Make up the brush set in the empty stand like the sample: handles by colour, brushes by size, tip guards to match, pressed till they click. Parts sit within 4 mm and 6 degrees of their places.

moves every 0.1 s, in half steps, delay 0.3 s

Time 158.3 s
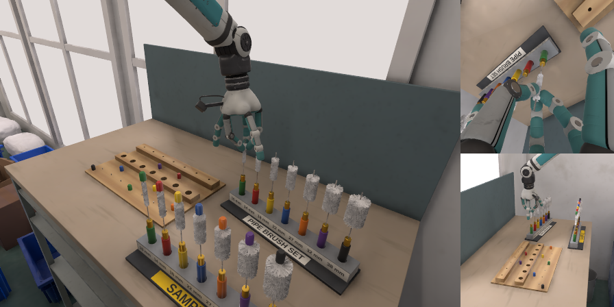C528 R513582412514598486578497562003t500491646i589471645m505508646r493507647l410471645e441468361

R498490496
hold
hold
hold
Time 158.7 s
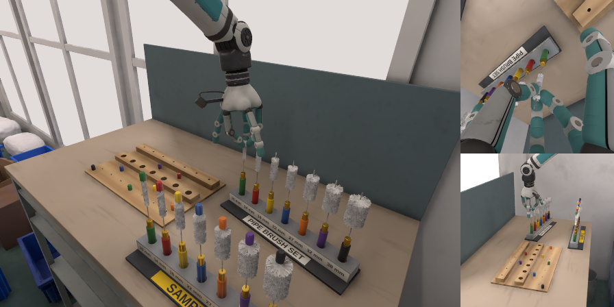C528 R513579412514598486578497562003t500491646i589471645m505508646r494508647l410471645e440466360

hold
R498504496
R498510496
R498514496
R499514498t500518488m490486489r511485488
R499508498t500506497m496495497r504495497
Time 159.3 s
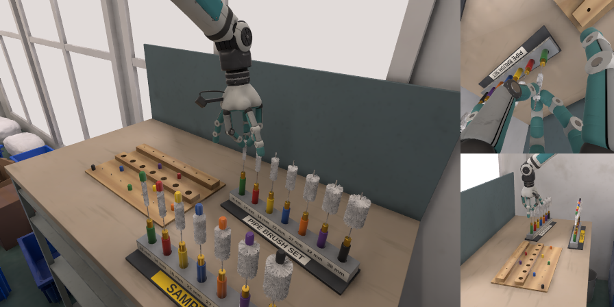C528 R513580412514598486578497562003t500491646i589471645m505508646r494508647l410471645e440466360

R498504496t500499500m501500500r500501500
Rm500501500
R500502496t500500499m501501499r500501499
Rt500500499
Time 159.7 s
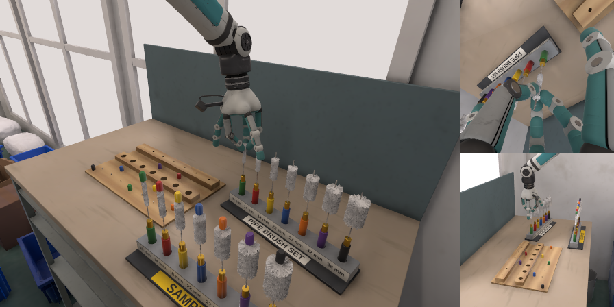C528 R513582412514598486578497562004t500490646i589471645m505508646r493508647l410471645e440467360

Rt500497500m502502500r499502500
Rt500493500i508497496m504505500r496506500l492498496
Rt500492501i515495491l485495491
Rt500495501i516495490m503503501r498504500l485495490
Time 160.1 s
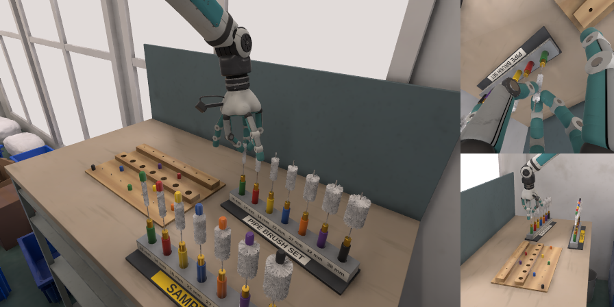C528 R513583412514598486578498562008t500489646i589471645m506510646r492510647l410471645e441467360

R499494498t500499500i514496490l487496491
R499484498i510497493l490497492
R496468497t500500499i507498494m501501500l493498494
R485450501t500499500
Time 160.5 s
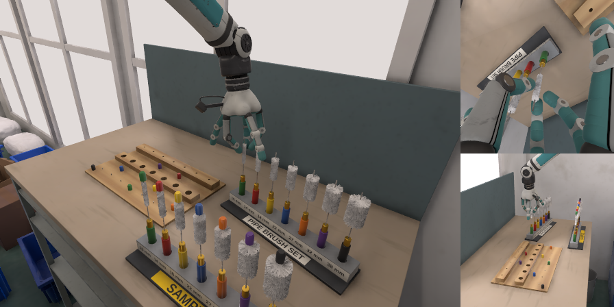C528 R513583412514598486578498562020t500481647i601467638m510514646r489515647l398467638e441467360

R466440507501500502500i502499498
R433466518501502502500
R408500525502504504500l499500499
R397520531
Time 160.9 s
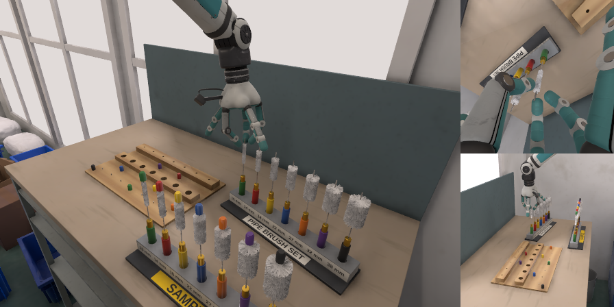C528 R512576412514598486578497562021t500481646i611464631m511515647r489515647l389464630e438464359

R397526531504502503500
R397530531504504503500
R398532528504504503500
R399532530504502503500
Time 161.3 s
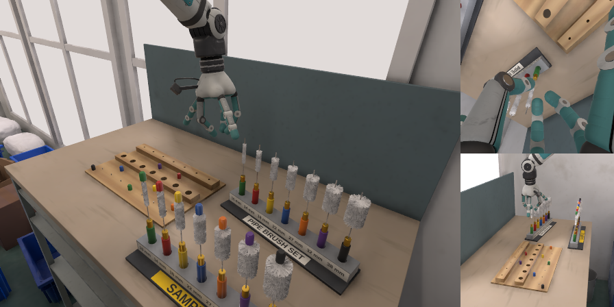C528 R494574418512598487579498561022t500481646i612463629m511516647r489515647l388464629e430458360

R401534529504502505500
R401534529
R398534528502504504500
R398532528504504503500
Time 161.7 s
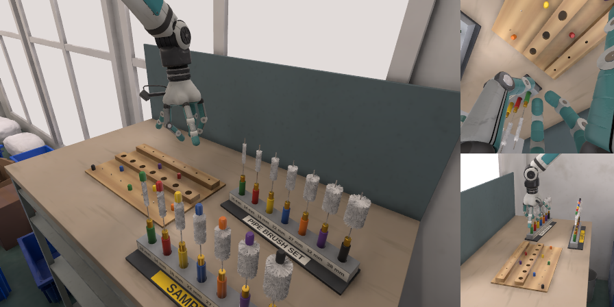C528 R471581425511599489581498559022t500481646i612463629m511516647r489515647l387464629e422456364

R399532530504502505500
R399532530504502505500
R399534530504504503500
R400534527504504503500
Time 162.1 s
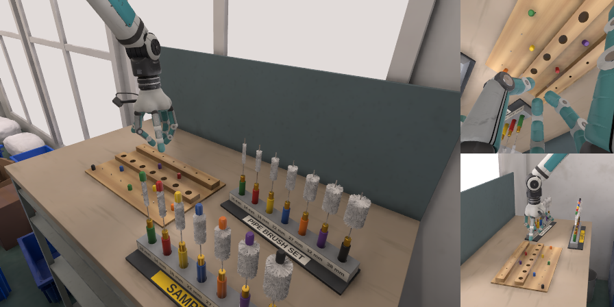C528 R449589432509599490582498557022t500481646i612463629m511516647r489515647l387464629e414457369

R399534530504502505500
R399534530504502505500
R401534529504502503500
R401536529504502503500
